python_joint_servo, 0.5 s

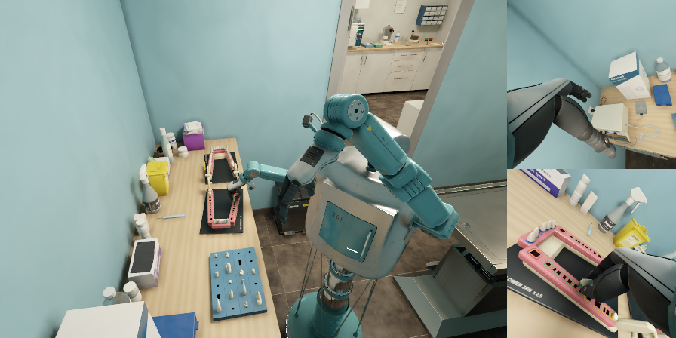R joints -35 16 65 117 36 -71 9, 132 -621 96, 0 0 -100, 62 -79 0, 2, tips 15 36 124, 16 61 125, 7 45 65. L joints 139 -15 -66 18 71 -102 33, 485 -5 693, 8 0 -100, -100 0 -8, 96, tips 15 12 123, 21 -106 124, 4 -106 125. Torso joints 487. Base. Camera 873 234 1108, -59 -56 -58, -69 73 -1
right.servo_j([-0.613, 0.277, 1.128, 2.036, 0.627, -1.235, 0.153])
right.gripper.move(0.002)
right.move_thumb(0.015, 0.036, 0.124)
right.move_index(0.016, 0.061, 0.125)
right.move_middle(0.007, 0.045, 0.065)
left.servo_j([2.423, -0.266, -1.159, 0.321, 1.234, -1.783, 0.574])
left.gripper.move(0.096)
left.move_thumb(0.015, 0.012, 0.123)
left.move_index(0.021, -0.106, 0.124)
left.move_middle(0.004, -0.106, 0.125)
torso.move(0.487)
base.move(0.000, 0.000, 0.000)

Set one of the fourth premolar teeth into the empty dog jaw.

right.servo_j([-0.604, 0.256, 1.109, 2.026, 0.603, -1.196, 0.144])
right.gripper.move(0.000)
right.move_thumb(0.016, 0.042, 0.122)
right.move_index(0.016, 0.054, 0.124)
right.move_middle(0.007, 0.044, 0.065)
left.servo_j([2.422, -0.263, -1.159, 0.326, 1.234, -1.785, 0.576])
